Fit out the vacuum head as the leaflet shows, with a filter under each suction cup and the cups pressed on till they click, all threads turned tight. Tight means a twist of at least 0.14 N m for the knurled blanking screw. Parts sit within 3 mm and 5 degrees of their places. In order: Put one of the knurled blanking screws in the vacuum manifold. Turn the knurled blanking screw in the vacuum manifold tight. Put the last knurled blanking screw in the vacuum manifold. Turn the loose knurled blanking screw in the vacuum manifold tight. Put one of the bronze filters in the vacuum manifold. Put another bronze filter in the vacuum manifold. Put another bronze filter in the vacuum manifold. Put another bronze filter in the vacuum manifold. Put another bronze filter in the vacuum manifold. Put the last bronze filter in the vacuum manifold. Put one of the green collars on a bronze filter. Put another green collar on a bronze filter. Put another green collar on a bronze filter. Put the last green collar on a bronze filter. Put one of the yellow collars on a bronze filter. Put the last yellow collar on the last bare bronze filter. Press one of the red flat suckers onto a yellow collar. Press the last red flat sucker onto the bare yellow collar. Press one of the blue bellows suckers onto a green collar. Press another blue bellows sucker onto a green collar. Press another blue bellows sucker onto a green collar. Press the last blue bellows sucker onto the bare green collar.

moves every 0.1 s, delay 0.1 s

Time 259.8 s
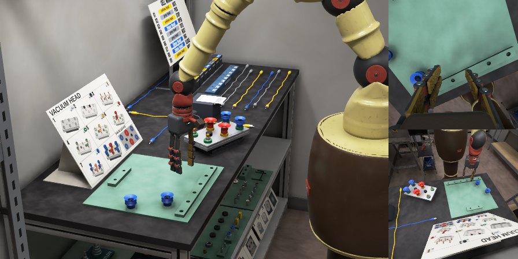C523 R490727695501600501570499571054e548572676

R477508454499498501500
R481510462499498500500
R488511475
R495511488
R499506497
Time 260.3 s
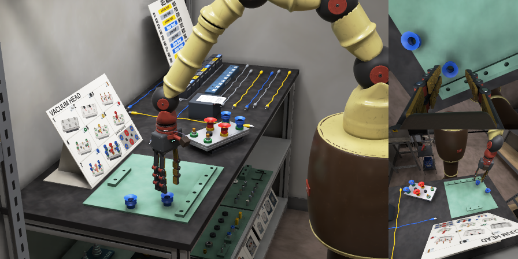C523 R480732675501600500568499573054e542578666

hold
R501498502500500501500
hold
hold
hold
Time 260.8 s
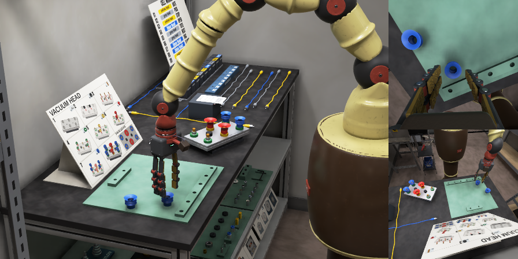C523 R480734675501600500568500573054e542579666

hold
hold
R501499502
hold
hold
hold
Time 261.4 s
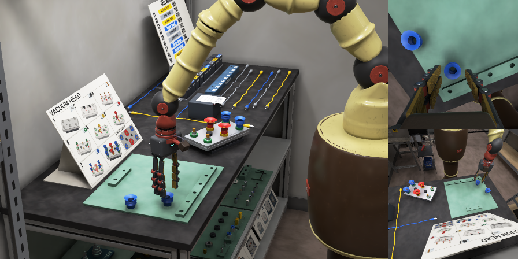C523 R480734676501600500568500573054e542579667

R501503500
R501508500
R501511500
R500510500500500500460
R501508500500500500460
R501506500500500501460
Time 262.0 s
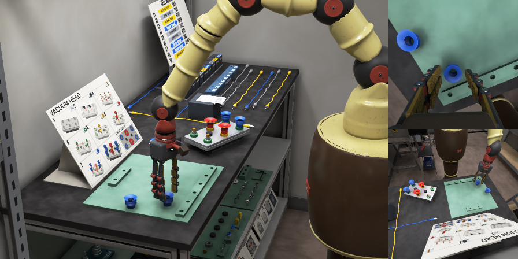C523 R480739676501600500568499573054e539583667

R501502500
R502500500500500500460
R501498500500500500460
R501498500500500500490
R501498500500500500490
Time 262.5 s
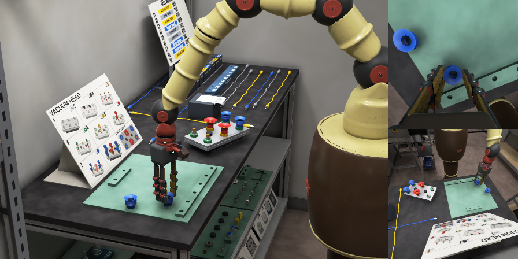C523 R480740676500600500568500573039e539584667

R501498500500500500490
hold
hold
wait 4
R502488501
R502476504
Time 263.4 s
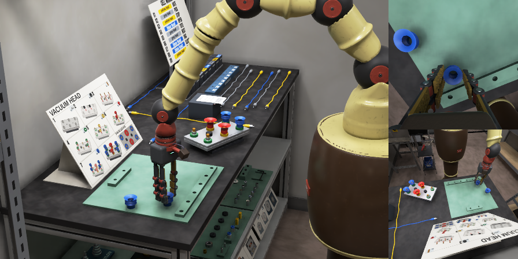C523 R480739676501600500568499573039e540583667

R503463514
R507459525
R509463539
R511473550
R512485557
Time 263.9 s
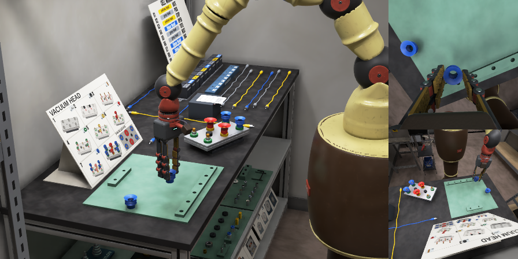C523 R483722690500600500568500573039e548571674

R512492559
R512494560
R512494559
R512494559
R513495558
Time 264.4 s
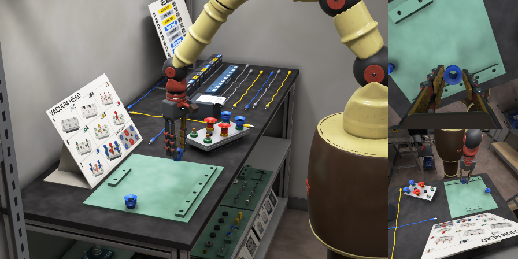C523 R489719720500600499568500573039e552571691

R513494558
R512494558
R513495557
R512495557
R512494558
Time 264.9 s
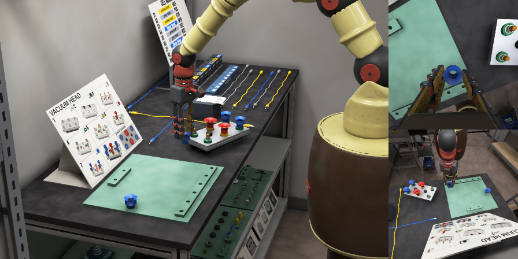C523 R495717750500600499568500573039e557575706

R512494558
R513495558
R513496556
R512499552
R510503544
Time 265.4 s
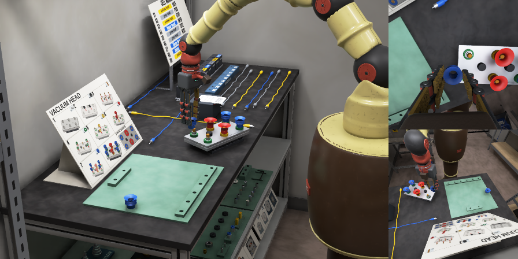C523 R501716780501600499568500573039e561583721

R506507529
R503509513
R502508503
R501505499
hold
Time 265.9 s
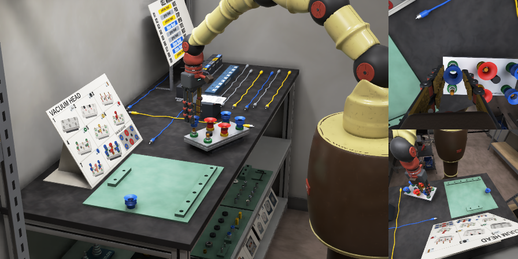C523 R502721788501600500568500573039e561589726

R501500499
hold
hold
hold
R501497498
hold
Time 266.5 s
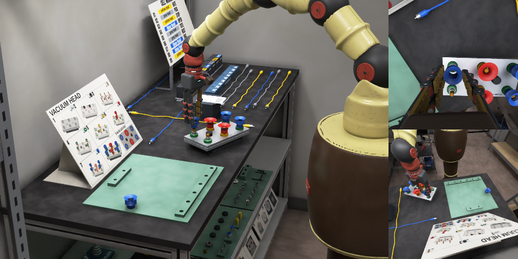C523 R502721789501600500568500573039e561590726

hold
R501498498
R502497497
hold
hold
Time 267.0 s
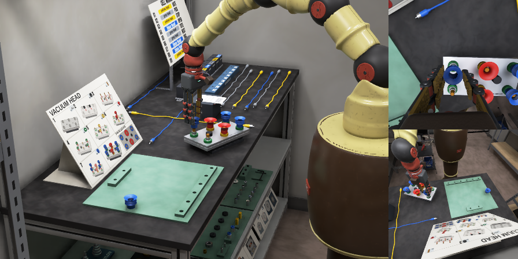C523 R502721788501600500568500573039e561589726

hold
hold
R501501499
R500504500
R501507500
R501508499
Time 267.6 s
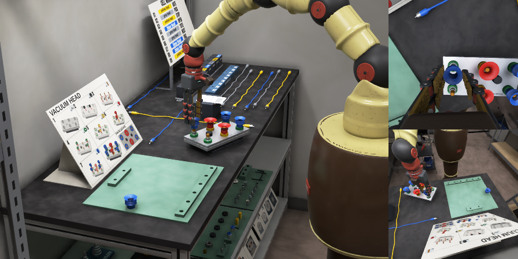C523 R502723788501600500568500573039e560591726

R501508499
R501507499
R501505499
R501504499
hold
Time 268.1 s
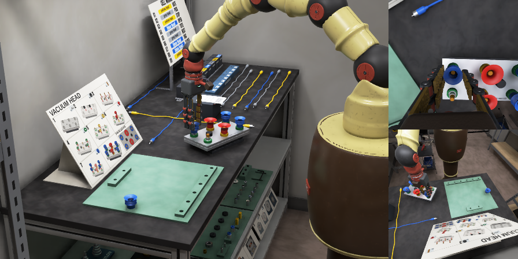C523 R502727788501600500568500573039e560594727

hold
hold
R502502498
R502506498
R502508498
R502511498
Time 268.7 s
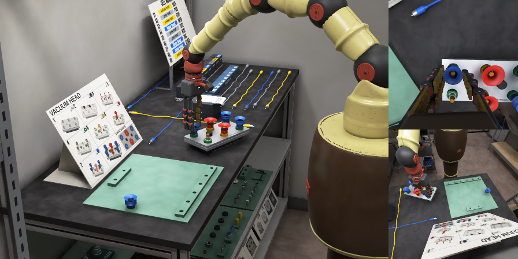C523 R502728788500600500568500573039e560595727

hold
hold
hold
R502505498
R502502498
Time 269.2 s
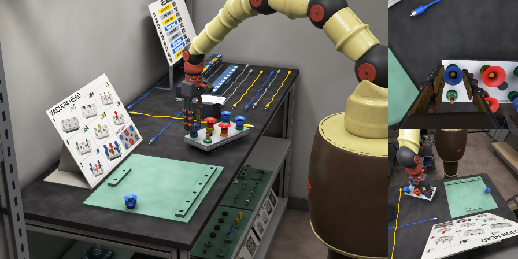C523 R502729788500600500568500573038e559596728

R502499498
R502497498
R501496498
R501494498
R501494498
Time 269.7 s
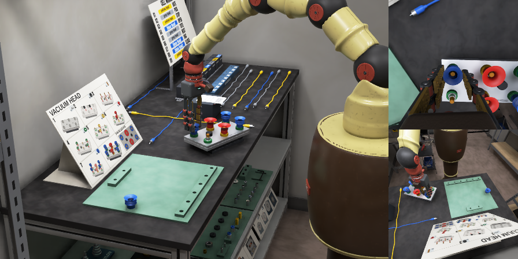C523 R502729788501600500568499573038e560594727

hold
hold
R501496498500500501513
R501498498
hold
